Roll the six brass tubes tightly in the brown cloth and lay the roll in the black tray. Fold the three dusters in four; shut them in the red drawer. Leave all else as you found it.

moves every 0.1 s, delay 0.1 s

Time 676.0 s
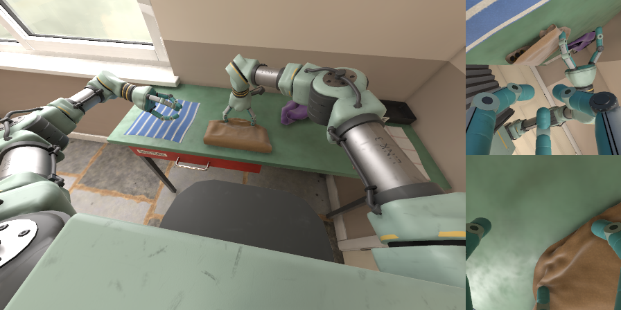C556 R505621384504596526485527405123t500425647i560535646m444533646e549550316 L443600367593534485516500599028t500523647i519489646m481489646e381570305 E510556

Rm498500501 L505511495501500507500
L506514494501500509500
Rm499499501 L506516493502500509500
Rm498498502 L507517493502500509500
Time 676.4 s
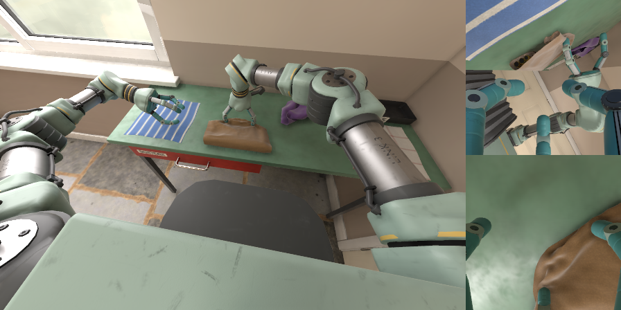C556 R506621384505596526485527405125t500425647i560535646m443534646e549550316 L444603365590540486516500599052t500534647i529483646m470483646e380570305 E510556

L507517493502500509500
Rm498498502 L507517493502500510500
R501502499 L507516493502500510500
Rm500499501 L506515494502500509500
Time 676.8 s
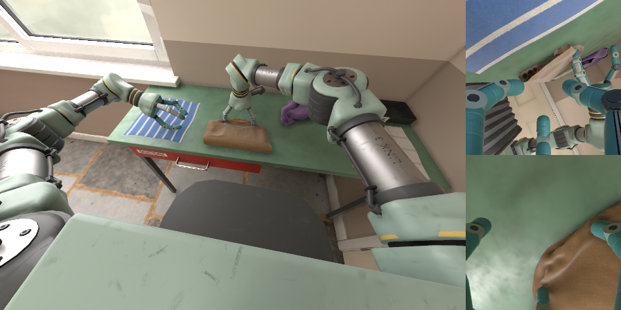C557 R507622383504596526484527405125t500425647i560535646m441533647e551551316 L447610364586549486516499599053t500534647i530483646m470483646e380571304 E510556

Rm501500499 L505512495501500508500
Rm502501498 L504509496
Rm500504497
Rm500505497
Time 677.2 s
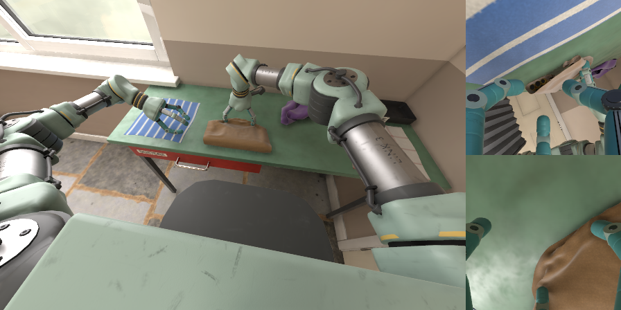C557 R507622383504596526484527405124t500425647i560534646m441532647e551551316 L449615362581557487517499599053t500534647i530483646m470483646e379571303 E510556

Rm500502499
Rm500499501
hold
Rm500498502
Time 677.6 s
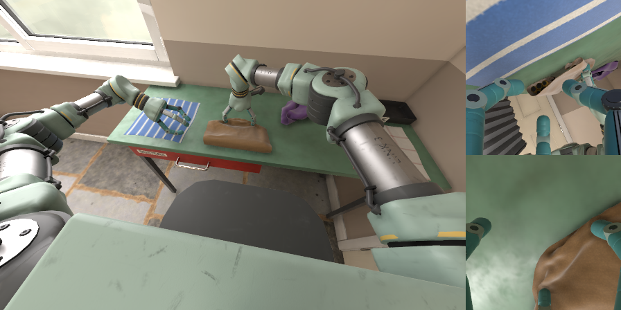C556 R506621384505596526485527405125t500425647i560534646m442535645e549550316 L448615362581558487516500599053t500534647i530483646m470483646e378570303 E510556

Rm500496502
Rm501495502
Rm501494502 L500499500
Rm502496502
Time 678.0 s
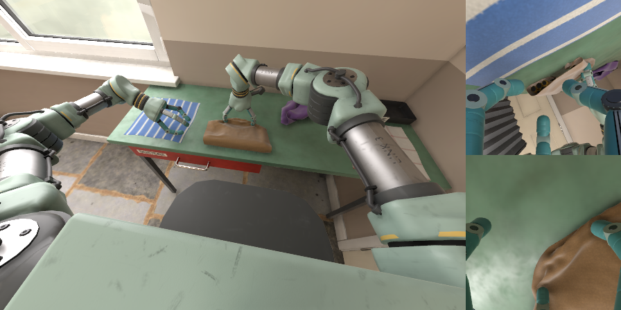C557 R507622383504596526484527405125t500425647i560534646m441533647e551551316 L449615362581558487517499599053t500534647i530483646m470483646e379571303 E510556

Rm503498501
Rm504501499
Rm504503498
Rm503506497
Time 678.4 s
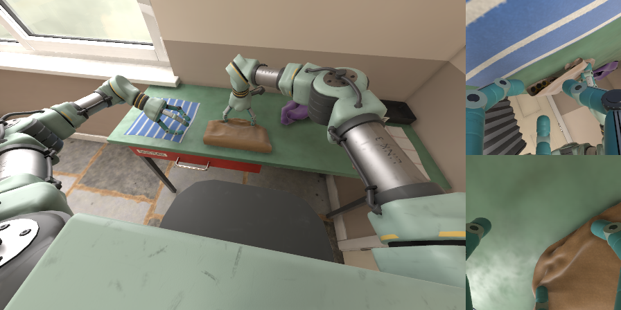C557 R507622383504596526484527405123t500425647i560534646m443531647e551551316 L449616362581558487517500599053t500534647i530483646m470483646e380571303 E510556

Rm501507497
Rm497506498
Rm495502500
Rm497497502
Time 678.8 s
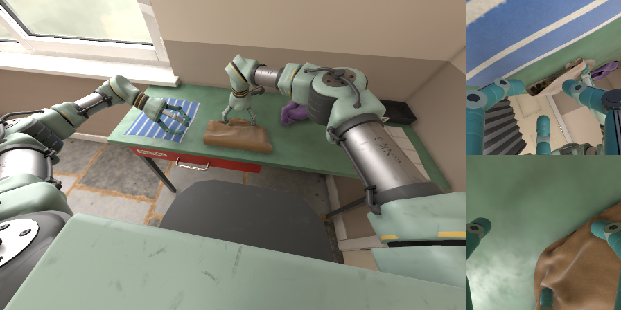C556 R506621384505596526485527405125t500425647i560534646m444538645e549550316 L448615362581557487516499599053t500534647i530483646m470483646e379570303 E510556

Rm498494503
Rm499490504
Rm501488503
Rm503489503
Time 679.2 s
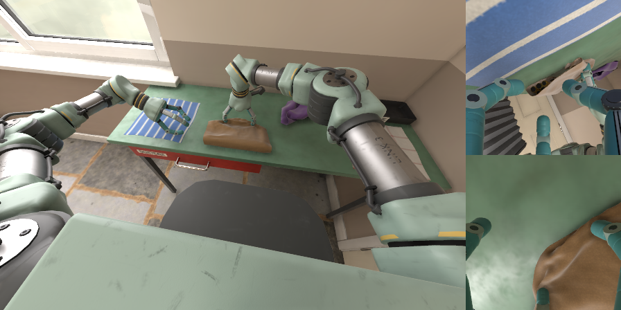C557 R507622383504596526484527405126t500425647i560534646m439532647e551551316 L449615362581558487517499599053t500534647i530483646m470483646e380571303 E510556

Rm506494501
Rm507503499
Rm503513497
Rm501517495
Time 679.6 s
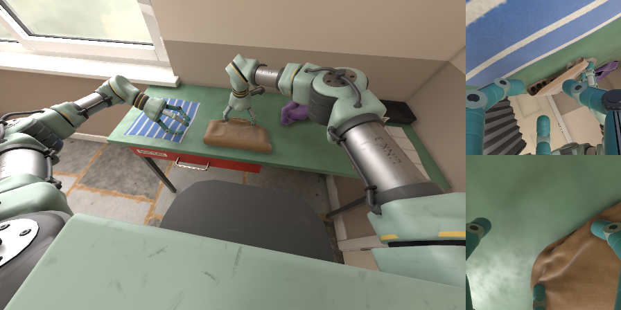C557 R507622383504596526484527405121t500425647i560534646m444527648e551551316 L449615362581557487517499599053t500534647i530483646m470483646e380571303 E510556

Rm499517494
Rm496515494
Rm495503499
Rm497493503
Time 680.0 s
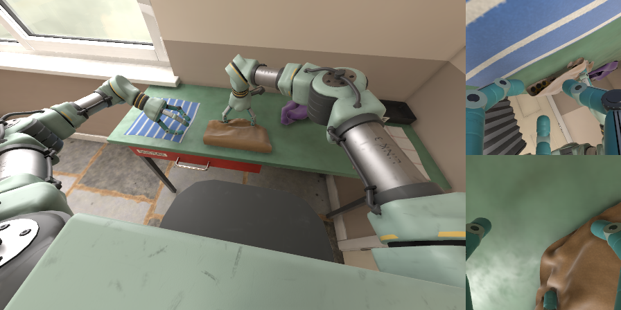C557 R507622383505596526484527405128t500425647i560534646m443546642e550551316 L449615362581557487517499599053t500534647i530483646m470483646e380571303 E510556

Rm499489504
Rm501490503
Rm504487504
Rm505485504
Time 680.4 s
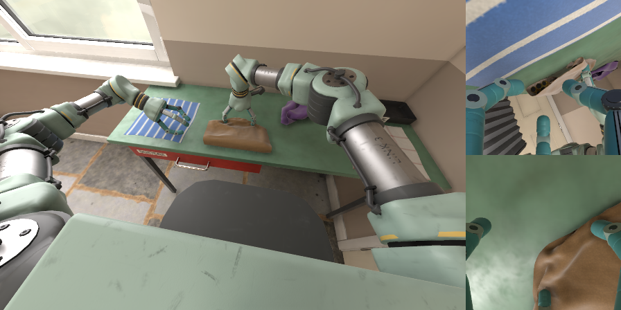C557 R507622383505596526484527405126t500425647i560534646m440536646e550551316 L449615362581558487517499599053t500534647i530483646m470483646e380571303 E510556

Rm506486504
Rm506492503
Rm505502501
Rm503513498
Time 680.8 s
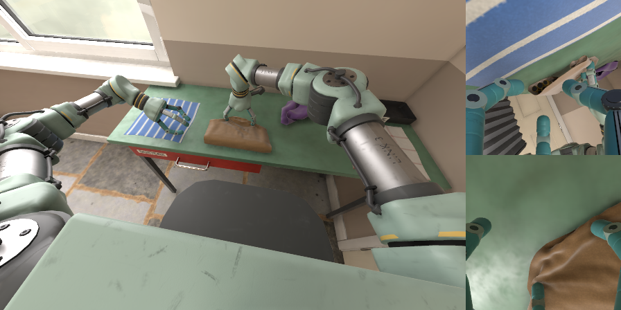C557 R507622383504596526485527405120t500425647i560534646m444523649e551551316 L449615362581557487517499599053t500534647i530483646m470483646e380571303 E510556

Rm501517495
Rm501517495
Rm499516494
Rm493510495
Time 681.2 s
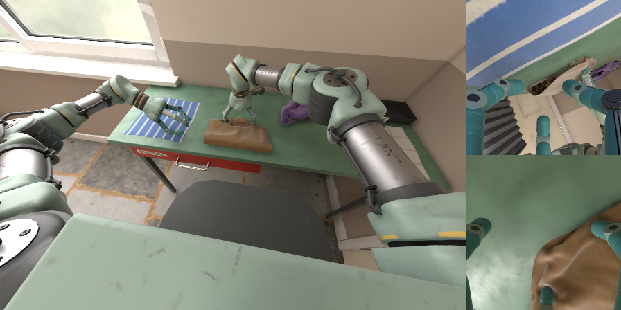C557 R507622383504596527484527405124t500426647i560534646m446539645e551551315 L449615362581557487517499599053t500534647i530483646m470483646e380571303 E510556

Rm489502498
Rm495492503
Rm500489504
Rm504491504
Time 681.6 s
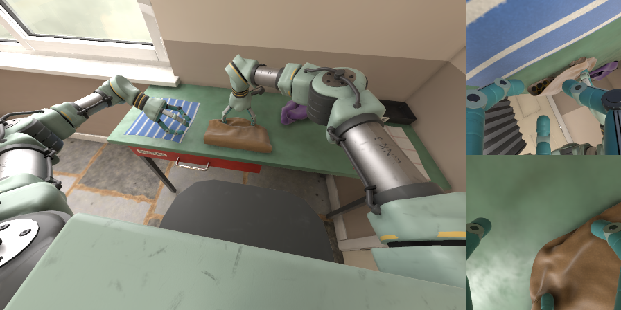C556 R506621384505596526485527405129t500425647i560534646m438541644e549550316 L448615362581557487516499599053t500534647i530483646m470483646e379570303 E510556

Rm505493503
Rm507491503
Rm509490503
Rm509491503
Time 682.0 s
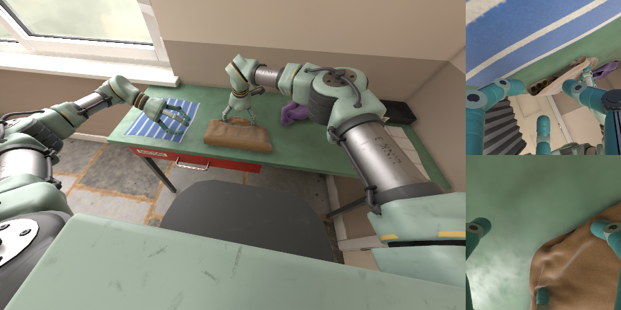C557 R507622383504596527484527405124t500425647i560534646m441532647e551551316 L449615362581557487517499599053t500534647i530483646m470483646e380571303 E510556

Rm508496502
Rm504503500
Rm500509498
Rm496514496
Rm494516495
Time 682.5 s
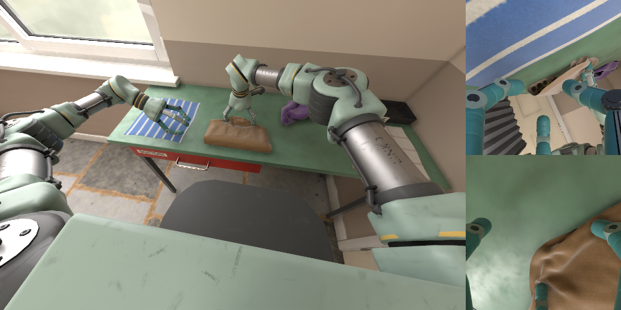C557 R507622383504596527484527405120t500426647i560534646m447529648e551551316 L449615362581557487517499599053t500534647i530483646m470483646e380571303 E510556

Rm491514495
Rm489507496
Rm492497500
Rm501491503
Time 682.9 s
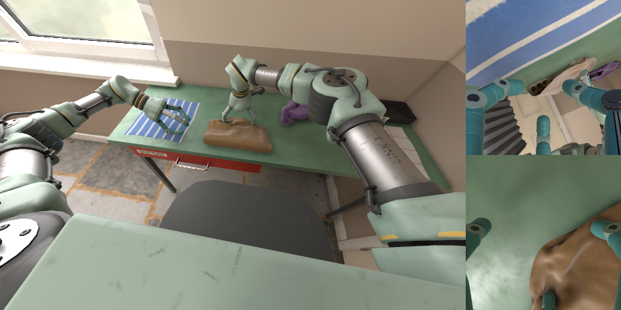C557 R507622383505596526484527405130t500426647i560534646m438545643e550551316 L449615362581557487517499599053t500534647i530483646m470483646e380571303 E510556

Rm506490504
hold
Rm508493503
Rm511492503
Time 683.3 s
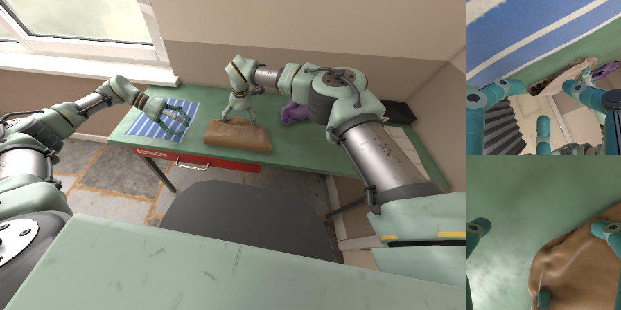C556 R505621384504596527485527405128t500425647i560534646m438536646e549550316 L448615362581557487516499599053t500534647i530483646m470483646e379570303 E510556

Rm513491502
Rm512492501
Rm508497500
Rm500503500
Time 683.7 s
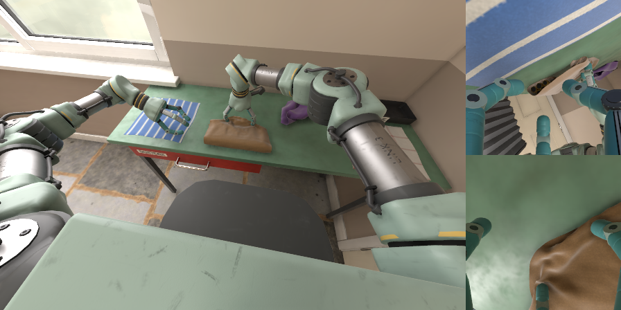C557 R507622383504596527484527405119t500426647i560534646m448528648e551551316 L449615362581557487517499599053t500534647i530483646m470483646e380571303 E510556

Rm491510498
Rm484514496
Rm483515496
Rm483513494
